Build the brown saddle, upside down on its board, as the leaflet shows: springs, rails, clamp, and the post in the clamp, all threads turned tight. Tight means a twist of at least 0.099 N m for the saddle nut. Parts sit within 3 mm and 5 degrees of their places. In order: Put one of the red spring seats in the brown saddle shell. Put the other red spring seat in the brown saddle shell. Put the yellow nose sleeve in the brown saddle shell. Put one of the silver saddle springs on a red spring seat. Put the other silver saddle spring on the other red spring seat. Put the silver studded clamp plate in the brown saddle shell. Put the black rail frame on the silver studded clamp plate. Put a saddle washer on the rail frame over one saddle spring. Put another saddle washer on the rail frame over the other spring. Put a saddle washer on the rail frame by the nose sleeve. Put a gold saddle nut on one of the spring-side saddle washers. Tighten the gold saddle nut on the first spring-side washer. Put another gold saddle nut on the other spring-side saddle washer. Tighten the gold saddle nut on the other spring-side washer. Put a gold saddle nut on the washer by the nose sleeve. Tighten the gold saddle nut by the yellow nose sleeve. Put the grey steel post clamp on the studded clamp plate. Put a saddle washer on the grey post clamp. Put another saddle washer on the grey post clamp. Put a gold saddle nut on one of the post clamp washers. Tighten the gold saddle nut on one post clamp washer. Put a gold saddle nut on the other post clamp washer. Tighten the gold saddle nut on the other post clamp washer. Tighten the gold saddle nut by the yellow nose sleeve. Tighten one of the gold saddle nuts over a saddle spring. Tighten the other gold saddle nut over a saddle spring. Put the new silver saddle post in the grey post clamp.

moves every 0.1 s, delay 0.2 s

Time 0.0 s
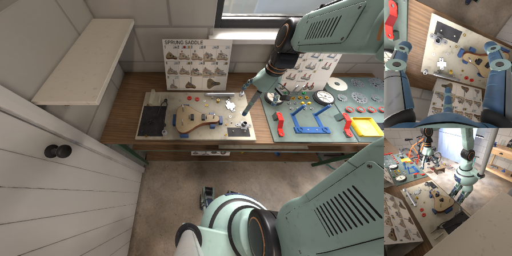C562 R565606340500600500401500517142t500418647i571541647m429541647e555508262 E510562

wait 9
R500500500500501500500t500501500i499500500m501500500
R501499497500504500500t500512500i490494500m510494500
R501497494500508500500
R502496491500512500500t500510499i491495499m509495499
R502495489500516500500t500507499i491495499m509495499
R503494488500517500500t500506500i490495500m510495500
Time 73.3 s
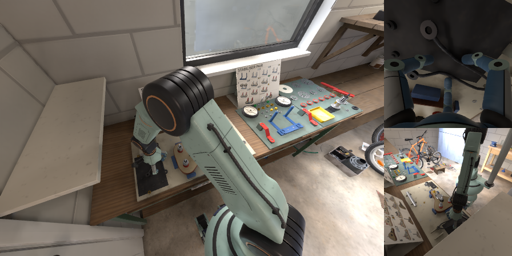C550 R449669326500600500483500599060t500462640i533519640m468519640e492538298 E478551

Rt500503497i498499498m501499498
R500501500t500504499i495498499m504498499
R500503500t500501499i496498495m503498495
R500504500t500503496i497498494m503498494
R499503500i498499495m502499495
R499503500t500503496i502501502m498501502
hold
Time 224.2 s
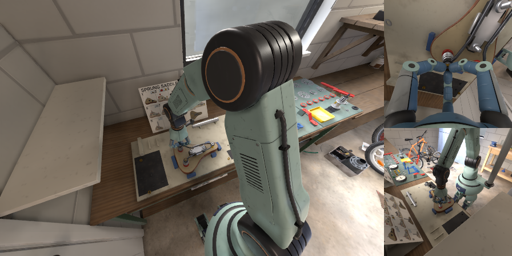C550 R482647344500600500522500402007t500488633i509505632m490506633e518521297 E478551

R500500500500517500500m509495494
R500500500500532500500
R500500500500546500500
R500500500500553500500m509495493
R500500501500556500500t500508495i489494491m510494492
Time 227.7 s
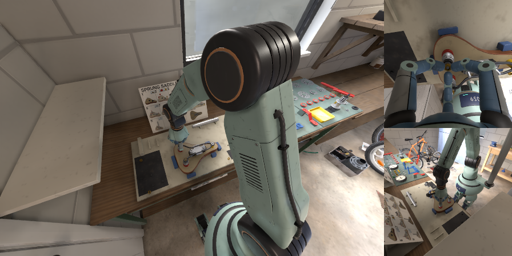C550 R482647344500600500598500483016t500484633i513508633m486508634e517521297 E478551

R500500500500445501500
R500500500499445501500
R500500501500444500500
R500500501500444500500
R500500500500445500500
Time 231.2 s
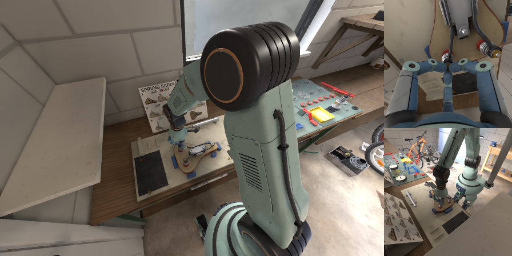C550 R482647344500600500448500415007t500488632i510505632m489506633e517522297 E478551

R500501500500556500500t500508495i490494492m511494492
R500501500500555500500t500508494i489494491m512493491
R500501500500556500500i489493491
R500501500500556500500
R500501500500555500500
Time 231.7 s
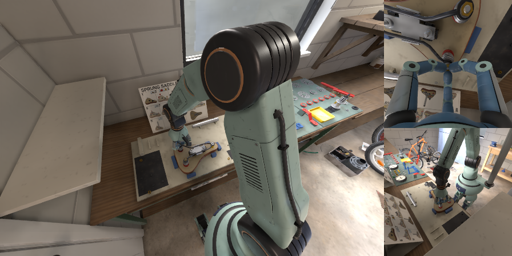C550 R482647344500600500400500500007t500489632i510505632m489506633e517522297 E478551

R500501500500555500500
R501501500500555500500
R501501500500555500500
R501501500500556500500
R501501500500555500500
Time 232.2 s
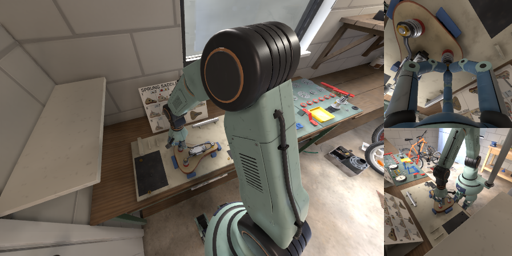C550 R482647344500600500450500586007t500489632i510505632m489506633e517522297 E478551

R501501500500556500500
R501501500500555500500
R501501499500554500500
R501501499500556500500
R501501499499555500500
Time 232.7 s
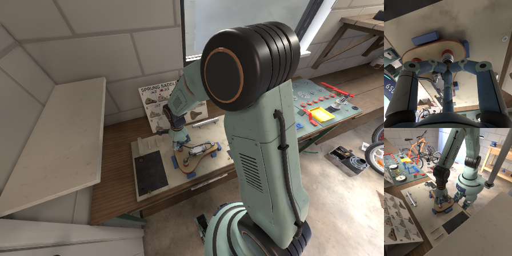C550 R482647344500600501549500587007t500488632i510505632m489506633e517522297 E478551

R501501499499555500500
R500501499500554499500
R500501499500555499500
R500501499500556500500
R500501499500551500500t500507496i491495494m509495494
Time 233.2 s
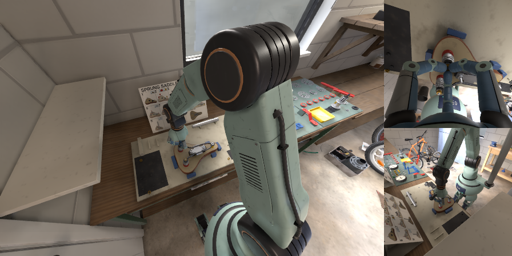C550 R482647344500600500600500501007t500488632i510505632m489506633e517522297 E478551

R500501499500533499500t500502499i497498498m503498498
R500501499500508499500t500499500i501501500m499501500
R500501499500478500500t500497500i503502500m497502500
R500501499500456500500t500495500i504502500m496502500
R500500500500446500500
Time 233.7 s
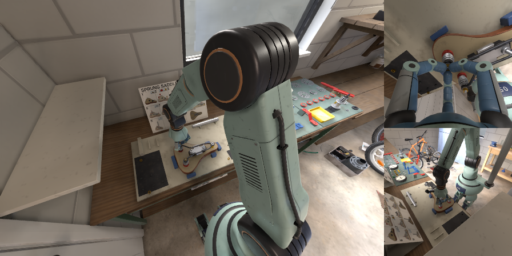C550 R482647344500600500577500437008t500488632i510505632m489506633e517522297 E478551

R500500500500445501500t500498500i502501500
R500500500500445501500i501501500
R500500500500445500500
R500500500500444500500
R500500500500445500500
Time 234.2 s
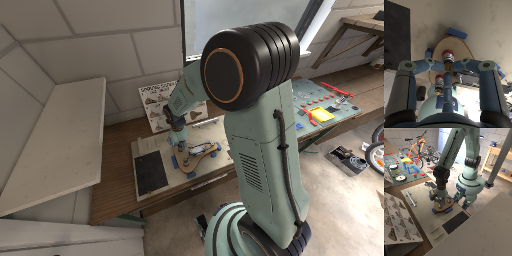C550 R482648344500600500599500515016t500483632i514507632m486508633e517522297 E478551

R500500500500444500500
R500500500500445500500
R500500500499444500500
R500500500499446500500
R500500501500445500500
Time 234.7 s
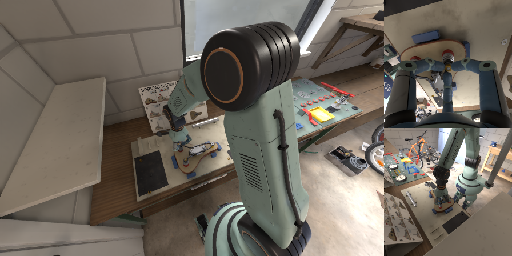C550 R482647344500600501525499597017t500483632i514508633m485508633e517522297 E478551

R500500501500445500500
R500500500500445500500
R500500500500445500500
R500500500500446500500
R500500500500444500500
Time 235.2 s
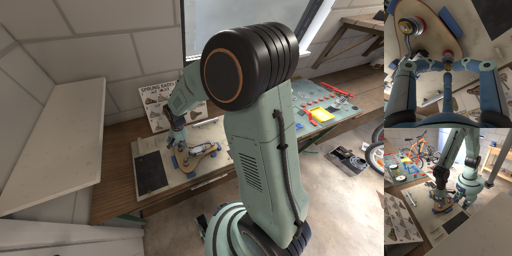C550 R482647344500600500429500570017t500483632i514508633m485508633e517522297 E478551

R500500500500445500500
R500500500500444500500
R500500500500444500500
R500500500500444500500
R500500500500445500500
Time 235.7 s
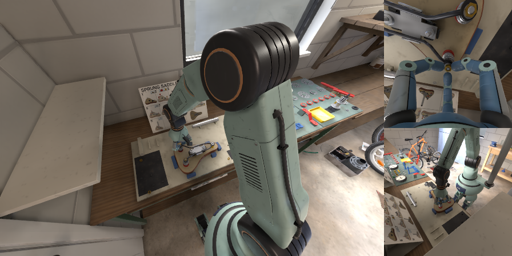C550 R482647344500600500403500475017t500483632i514508633m485508633e517522297 E478551

R499500500500448500500
R500500500500456500500
R500500500500467500500t500505500i496498500m505498500
R500500500500482500500
Rt500505500i496498500m505498500
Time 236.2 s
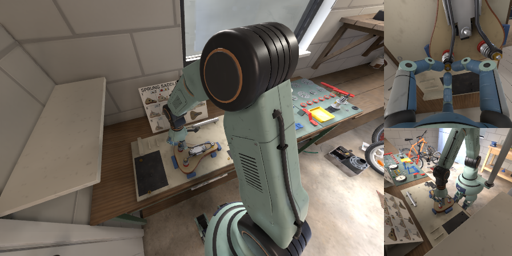C550 R482647344500600500467500406017t500483632i514508633m485508633e517522297 E478551

Rt500504500i496498500m505497500
Rt500499500i496498500m500500499
Rt500502498i496498497m505497496
Rt500503497i495497496
R500501500500501500500i496498496
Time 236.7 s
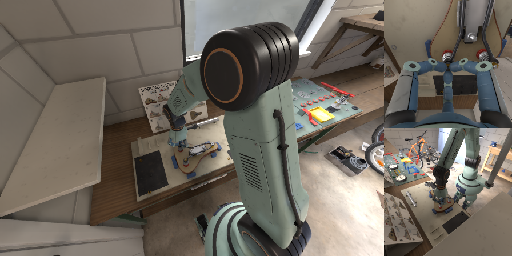C550 R482647344500600500482500402008t500488633i510506633m490506634e517522297 E478551

R500501500500506500500
R499501500500511500500t500504498i495497496m506496496
R499501501500514500500t500505497i494497495m507496495
R499500501500518500500i493496495
R500500500500532500500t500506496i492496494m508495494
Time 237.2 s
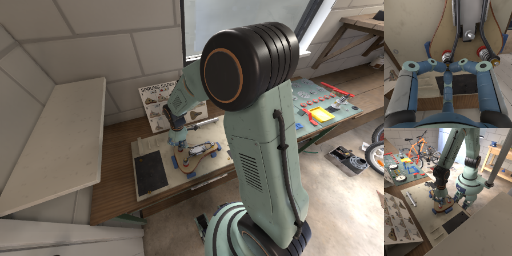C550 R482647344500600500472500404008t500488632i510506633m490506633e517522297 E478551

R500501500500548500500
R500501500500555500500t500507496i491495493m509494494
R500500500500555500500t500507495i490494492m510494493
R500501500500555500500t500508495m511493492
R500501500500554500500t500508494i489493491m511493491
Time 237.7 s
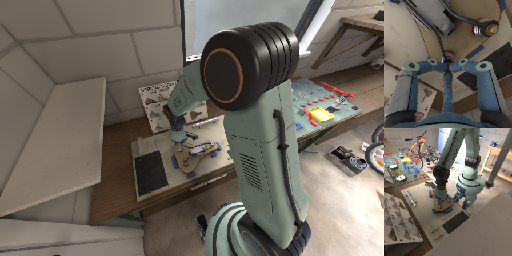C550 R482647344500600500413500451007t500488632i510506633m490506633e517522297 E478551

R500501500500556500500
R500501500499555500500
R500501500499556500500
R500501500500555500500
R500501500500555500500
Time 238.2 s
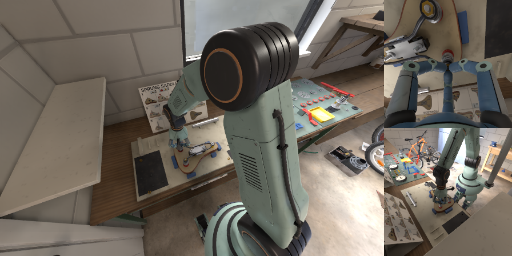C550 R482647344500600500413500550007t500488632i510506632m490506632e517522297 E478551

R500501500500556500500
R500501500500555500500
R500501500500556500500
R500501500500555500500
R500501500500554499500
